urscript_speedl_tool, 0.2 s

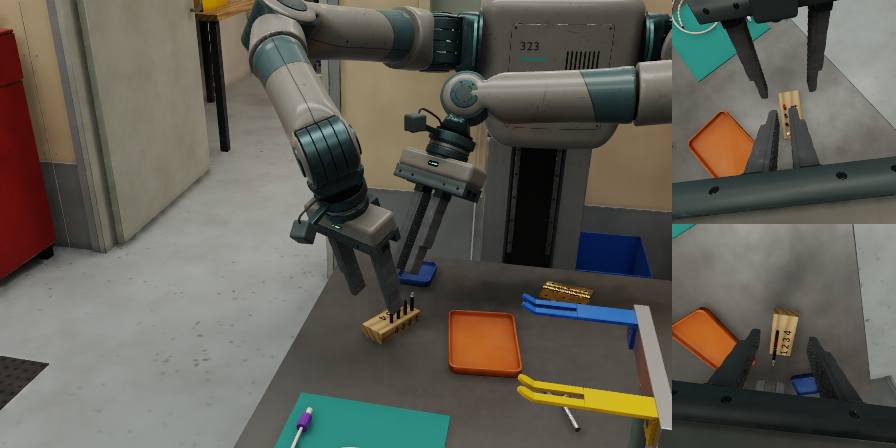R 46 521 881, 25 94 24, -70 0 72, 64. L 95 490 915, -36 87 -35, -70 0 72, 14. Camera 598, -1 42 91, 100 2 0

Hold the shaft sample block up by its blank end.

speedl(in_tool([0.000, -0.002, 0.107, 0.02, 0.04, -0.01]), a=5) # right
rq_move(148) # right
speedl(in_tool([0.028, -0.001, 0.080, 0.00, 0.00, 0.00]), a=5) # left
rq_move(226) # left
